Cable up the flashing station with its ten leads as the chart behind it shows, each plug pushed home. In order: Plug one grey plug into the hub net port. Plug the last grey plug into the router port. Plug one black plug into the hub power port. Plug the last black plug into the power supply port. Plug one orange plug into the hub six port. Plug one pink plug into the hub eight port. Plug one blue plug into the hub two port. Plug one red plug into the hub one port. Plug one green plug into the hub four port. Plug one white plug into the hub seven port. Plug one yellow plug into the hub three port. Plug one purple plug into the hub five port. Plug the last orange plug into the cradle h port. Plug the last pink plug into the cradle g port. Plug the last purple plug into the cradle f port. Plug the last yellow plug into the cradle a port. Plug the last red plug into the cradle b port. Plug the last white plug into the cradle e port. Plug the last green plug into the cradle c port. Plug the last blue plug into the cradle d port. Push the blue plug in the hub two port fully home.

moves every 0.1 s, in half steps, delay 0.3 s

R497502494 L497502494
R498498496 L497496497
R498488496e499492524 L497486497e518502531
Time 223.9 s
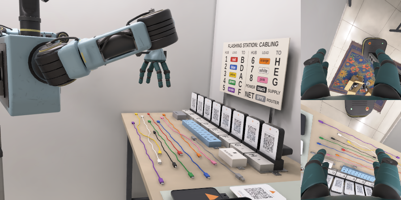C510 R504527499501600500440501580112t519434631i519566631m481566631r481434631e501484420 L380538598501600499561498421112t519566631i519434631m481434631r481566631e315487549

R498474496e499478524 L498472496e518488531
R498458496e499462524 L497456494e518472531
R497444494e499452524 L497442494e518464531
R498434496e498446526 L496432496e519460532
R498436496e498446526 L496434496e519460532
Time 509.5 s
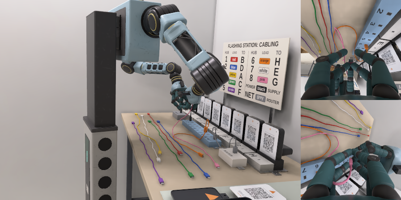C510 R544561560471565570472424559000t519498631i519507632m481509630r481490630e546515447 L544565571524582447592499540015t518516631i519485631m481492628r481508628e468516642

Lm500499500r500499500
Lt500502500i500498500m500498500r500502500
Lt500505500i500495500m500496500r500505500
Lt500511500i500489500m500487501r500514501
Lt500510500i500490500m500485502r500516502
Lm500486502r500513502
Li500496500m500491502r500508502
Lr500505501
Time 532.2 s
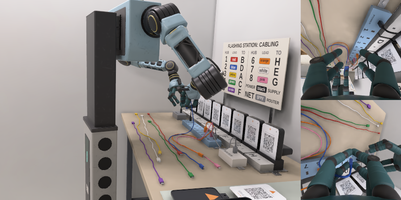C510 R546562568477581554473442577000t519498631i519507633m481509631r481491631e549521460 L543565597523584450590500543039t518528631i519472631m481473631r481527631e460505651

R509498555456510483500 L508528612
R509498555456510483500 L506522590507496501500
R509502552457510484500 L503514558
R509506549457510484500 L500508530
R511526541466508487500
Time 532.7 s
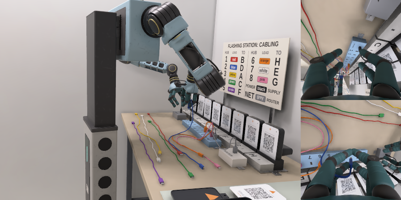C510 R549563578490596527475471592000t519498631i519507633m481509631r481491631e555522485 L545572623522586454590501545039t518528631i519472631m481473631r481527631e459502653

R517552529474506490500
R520572516 L500498497
R523582508493502496500
R521574504
R521556504
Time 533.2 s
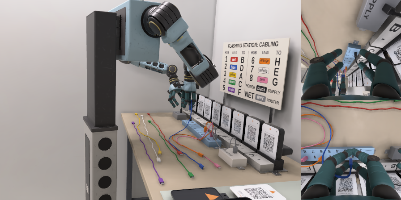C510 R552568587499600502479498598000t519498631i519507633m481509631r481491631e554518508 L545573628523587455589500546039t518528631i519472631m481473631r481527631e460502653

R517538502
R510522501
R506512500
hold
R501502499
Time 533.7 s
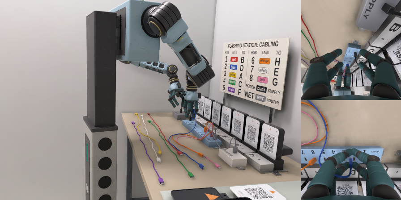C510 R556580588500600499480501598000t519498631i519507633m481509631r481491631e551518512 L546573628523587456589500546039t518528631i519472631m481473631r481527631e460502653

hold
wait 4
R500498494
L498498496
hold
hold
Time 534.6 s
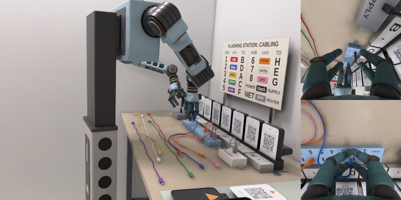C510 R557582589500600500480500598000t519498631i519507633m481509631r481491631e551518513 L546573628523587456589500546039t518528631i519472631m481473631r481527631e460502653

hold
hold
hold
hold
L500498497
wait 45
R500500500
R501500501
R504502504501500501500
R506502505
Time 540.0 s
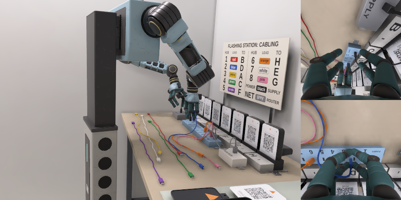C510 R557582588500600500480500598000t519498631i519507633m481509631r481491631e551518512 L546573628523587456589500546039t518528631i519472631m481473631r481527631e460502653

R506504508500500503500
R506504508
R506504508
R506504508501502501500
R504504507
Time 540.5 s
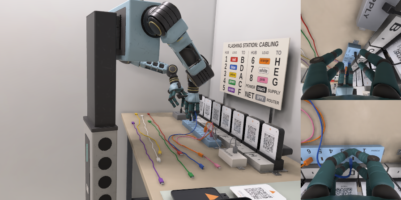C510 R558582590499600500480500598000t519498631i519507633m481509631r481491631e551517514 L546573628523587456589500546039t518528631i519472631m481473631r481527631e460502653

R504506504
R503508503500500500500
R501512501
R500512500
R500512497
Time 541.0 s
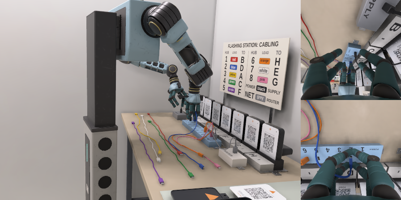C510 R559584592498600500480499598000t519498631i519507633m481509631r481491631e550516516 L546573628523587456589500546039t518528631i519472631m481473631r481527631e460502653

R498512496
R498514496
R498514496
R500516497
R500518497
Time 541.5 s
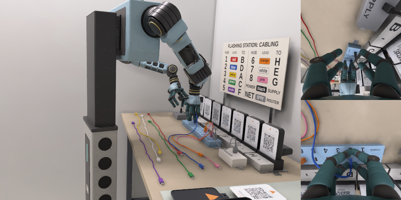C510 R559586592498600500480500598000t519498631i519507633m481509631r481491630e549516518 L546573628523587456589500546039t518528631i519472631m481473631r481527631e460502653

R498520496
R498522496
hold
hold
hold
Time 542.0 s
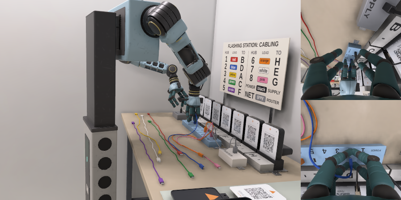C510 R559588592499600500480499598000t519498631i519507633m481509631r481491630e548516518 L545573628523587456589500546039t518528631i519472631m481473631r481527631e460502653

R500514497
hold
Rm500462471
hold
hold
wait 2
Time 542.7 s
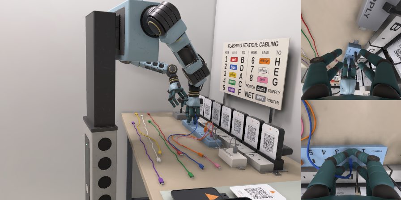C510 R559588592500600500480499598000t519498631i519507633m481509630r481491630e548516518 L545573628523587456589500546039t518528631i519472631m481473631r481527631e460502652

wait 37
R500506497t500527481i500460468m500464473r500536474
R499500499t500512491i500474482m500477486r500523486
Rt500489499i500502496m500502498r500498498
R499500499t500475500i500519499m500518501r500483501 L500496500
Ri500521500m500520501r500481501 L496482504
Rt500484501m500519501r500481501 L492462509
Rm500508500r500492500 L486440509497496503500
Rm500502500r500498500 L483430506495490509500
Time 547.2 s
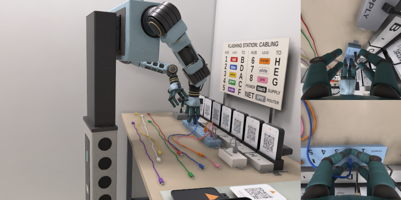C510 R559588592499600500480500598005t519489630i519509630m481512630r481487630e548516518 L546573628523587456589500546039t518528631i519472631m481473631r481527631e460502653

Rr500502500 L484438491489480515500
L486456474485470519500
R500494497 L489472459481464523500
R500486497 L490480452480462525500
R498470496 L488482451480462525500
